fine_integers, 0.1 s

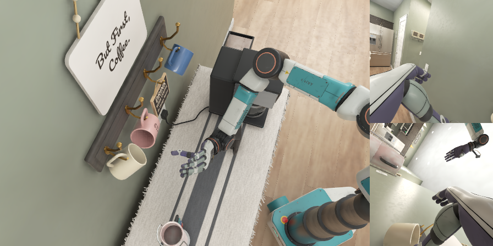R 539 -380 362, 93 -25 26, 5 81 58, 93, tips 16 -16 119, 22 106 118, 4 107 122, -13 107 118, -28 103 97. L 513 -1 591, 52 -67 -53, -85 -47 -23, 93, tips 15 10 122, 21 -103 119, 4 -105 123, -13 -106 119, -28 -101 98. Camera 598 -84 1292, -13 -41 -90, -91 42 -5
53918,-37954,36156,5742,11873,3291,9310,1626,-1590,11907,2164,10574,11819,366,10715,12185,-1267,10708,11822,-2827,10348,9717,51262,-83,59074,20741,-14118,13242,9310,1497,968,12203,2127,-10339,11906,400,-10491,12291,-1257,-10562,11937,-2838,-10149,9843

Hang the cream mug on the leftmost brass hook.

53180,-37481,35385,5713,11872,3303,9310,1526,-1290,12007,2160,10565,11832,362,10675,12196,-1262,10728,11815,-2820,10388,9677,51335,-82,59072,20736,-14123,13242,9310,1497,967,12203,2127,-10338,11906,400,-10490,12291,-1257,-10562,11937,-2838,-10149,9843
